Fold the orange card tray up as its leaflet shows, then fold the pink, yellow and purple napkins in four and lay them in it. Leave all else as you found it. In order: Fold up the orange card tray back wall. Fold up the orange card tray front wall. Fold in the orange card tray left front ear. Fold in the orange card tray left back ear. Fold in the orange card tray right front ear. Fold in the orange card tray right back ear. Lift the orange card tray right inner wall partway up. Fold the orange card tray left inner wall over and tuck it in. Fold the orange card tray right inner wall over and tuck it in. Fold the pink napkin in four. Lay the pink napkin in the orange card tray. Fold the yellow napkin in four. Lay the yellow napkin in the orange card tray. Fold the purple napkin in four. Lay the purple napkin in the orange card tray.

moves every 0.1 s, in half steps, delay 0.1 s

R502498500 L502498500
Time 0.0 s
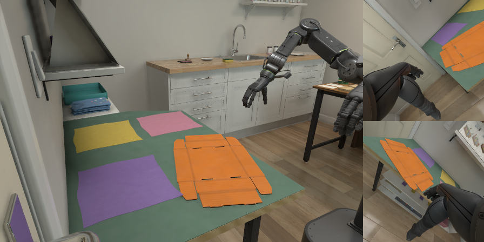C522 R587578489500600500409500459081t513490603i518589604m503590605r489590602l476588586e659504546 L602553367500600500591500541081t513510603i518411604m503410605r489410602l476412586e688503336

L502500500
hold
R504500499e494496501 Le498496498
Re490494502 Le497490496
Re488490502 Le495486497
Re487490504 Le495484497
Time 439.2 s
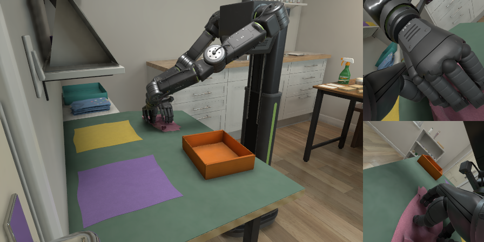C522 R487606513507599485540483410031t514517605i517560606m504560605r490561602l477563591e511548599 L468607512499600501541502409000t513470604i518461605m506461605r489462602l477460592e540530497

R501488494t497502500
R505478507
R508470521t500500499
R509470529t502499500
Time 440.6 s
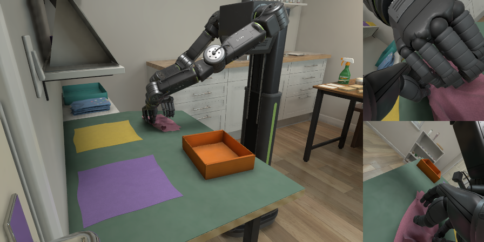C522 R489599516507599484540483410033t512515605i517565606m503556603r490559601l477562591e511548606 L468607512500600502541502409000t513470604i518461605m506461605r489462602l477460592e540530497

Rt500478497i496519497m502486467r502477461l506471467
Ri497511497m502495479r501490467l503482466
Rm500498491r500498481l501495474
Rt500497500m500499495r500500493l500500491
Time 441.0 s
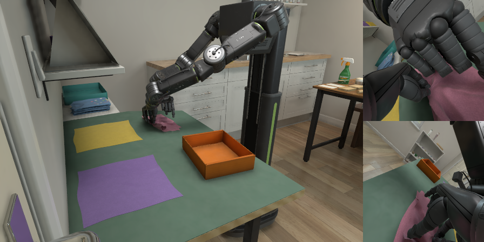C522 R489599516507599484540483410058t512491603i513588604m505537567r491534560l482532558e511548606 L468607512500600502541502409000t513470604i518461605m506461605r489462602l477460592e540530497

Rm500500496r500500497
Rl500500498
Rl501500498
hold
Rl500500499
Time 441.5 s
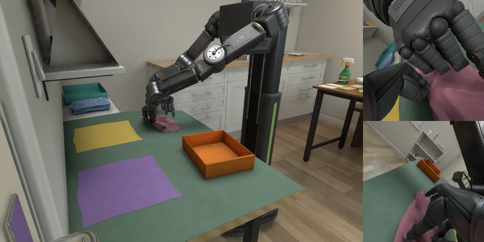C522 R489599516507599484540483410060t512489603i513589604m505536563r491534556l482532551e511548606 L468607512500600502541502409000t513470604i518461605m506461605r489462602l477460592e540530497

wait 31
R502500502t500508501i500491501
R502502502502500502500t500514501i500486501
R503502504504500501500t500515501i500484501
R505502503505500503500t500513500i500486500
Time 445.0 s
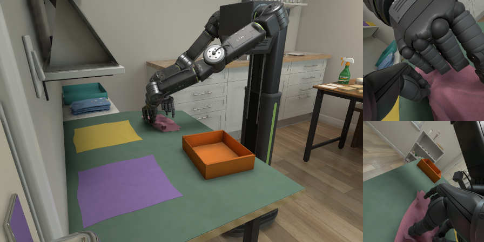C522 R489600517507599485540484410045t513499604i513578605m505536563r491534556l482532550e511548606 L468607512500600502541502409000t513470604i518461605m506461605r489462602l477460592e540530497

R505502503505500503500t500513500i500486500
R505502503505500503500t500505500i500495500
R505502503506500501500t501510499i501492499m500500499r500500499l501501499
R504502501506500501500t500499500i500499500m500501500r501500500l501500500
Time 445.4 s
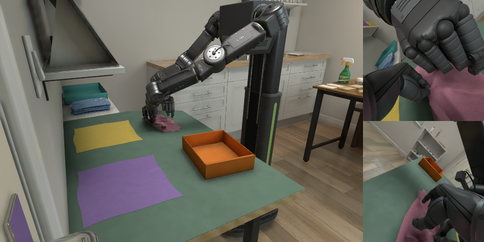C522 R489600517505599488541487410027t513511604i513565605m505536563r491534556l482532550e510548606 L468607512500600502541502409000t513470604i518461605m506461605r489462602l477460592e540530497

R504502501504500501500t500503500i500497500
R505502503505500503500t500503501
R505502505507500505500t501512498i501489498m500500499r500500499l500500499
R505502505509500505500t500501500i500499500m500499500r499500500l500501500
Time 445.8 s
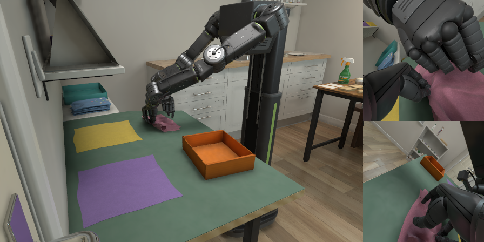C522 R490601518504600491541490409021t513515605i513561605m505537562r492534556l482532550e510548606 L468607512500600502541502409000t513470604i518461605m506461605r489462602l477460592e540530497

R503502506509500505500t500505499i500496500
R503502506509500505500t499497501i499505501
R505502505509500503500
R505502505509500503500l500499500
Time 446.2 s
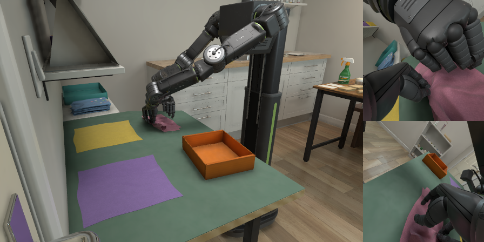C522 R490601519502600497541496409016t513519604i513559605m505536562r491534556l482533550e509547606 L468607512500600502541502409000t513470604i518461605m506461605r489462602l477460592e540530497

R505506503
R502510502502500502500
R502514500
R502516500
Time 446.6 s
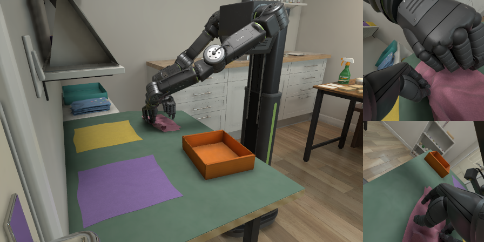C522 R490603520501600500541499409018t513518605i513561605m505536562r491534556l482532550e509547606 L468607512500600502541502409000t513470604i518461605m506461605r489462602l477460592e540530497

hold
hold
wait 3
R502504502
R500512500
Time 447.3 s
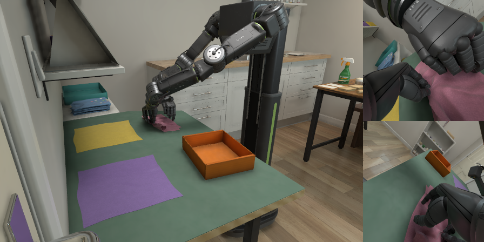C522 R490605520501600500541499409018t513518605i513561605m505536562r491534556l482532550e510547605 L468607512500600502541502409000t513470604i518461605m506460605r489462602l477460592e540530497

R500512500
R500504500
hold
R502498500
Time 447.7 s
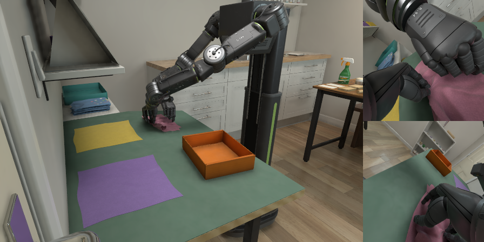C522 R490606520501600500541499409018t513518605i513561605m505536562r491534556l482532550e510548605 L468607512500600502541502409000t513470604i518461605m506460605r489462602l477460592e540530497

R502502500
hold
R502502500
hold
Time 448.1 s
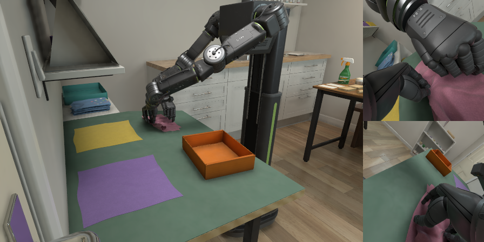C522 R490607520501600500541499409018t513518605i513561605m505536562r491534556l482532550e510548604 L468607512500600502541502409000t513470604i518461605m506460605r489462602l477460592e540530497

hold
hold
R502502500
hold
hold
R502504502
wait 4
Rt500506500i500496500
hold
R502502500i500496500
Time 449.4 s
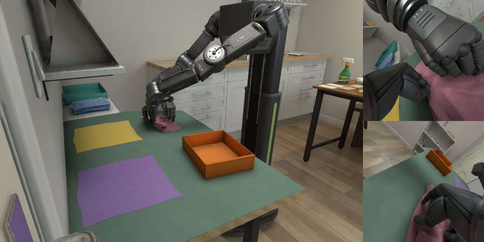C522 R490607520500600500541500409018t512518605i513561605m505536562r491534556l482532550e510548604 L468607512499600502541502409000t513470604i518461605m506460605r489462602l477460592e540530497

Rt500502499i500496500
Ri500496500
R502504500i500496500
Rt500501500i500496500
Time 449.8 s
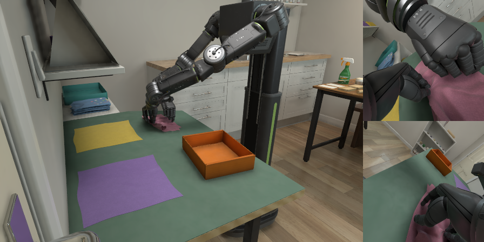C522 R490607520500600500541500409015t512519604i513556605m505536562r491534556l482532550e510548604 L468607512499600502541502409000t513470604i518461605m506461605r489462602l477460592e540530497

Ri500495500
hold
Ri501494500
Ri501493500
hold
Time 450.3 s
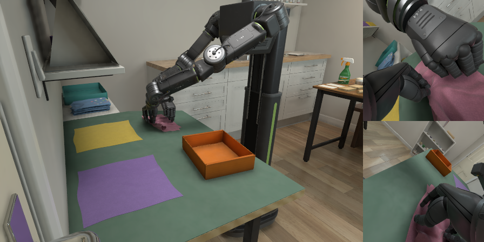C522 R490607519501600499541499409013t512519604i513553606m505536562r491534556l482532550e510548604 L468607512499600502541502409000t513470604i518461605m506460605r489462602l477460592e540530497

Rt501514497i502485495m500500499r500500499l501501499
Rt503526492i505474488m500500497r500500497l501500498
Rt504533486i507468481
Rt503526488i505478485m500500497l501500498
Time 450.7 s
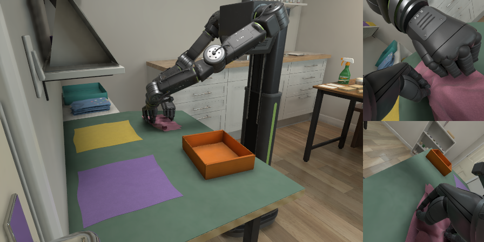C522 R490607520501600499541499409000t513529603i515540603m505536561r491534554l482533549e511548604 L468607512500600502541502409000t513470604i518461605m506460605r489462602l477460592e540530497

Rm500500497r500500498l501500498
R502502500t503526488i505477485r500500498
Ri505476485m500500497r500500498l500500498
R502504500i505475485r500500498l500500498
Rt503527487m500500497r500500498
